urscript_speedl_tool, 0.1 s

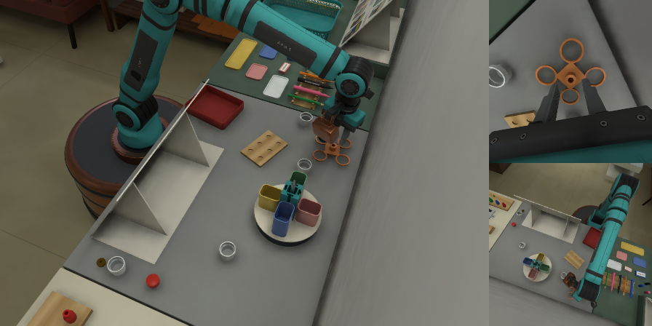R 300 862 807, 0 100 0, 73 0 -69, 38. Base. Camera 932, 2 78 63, 100 -3 0

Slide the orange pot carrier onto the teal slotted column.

speedl(in_tool([-0.002, -0.001, 0.037, 0.00, 0.00, 0.00]), a=5)
rq_move(167)
set_base([0.000, 0.000, 0.00])
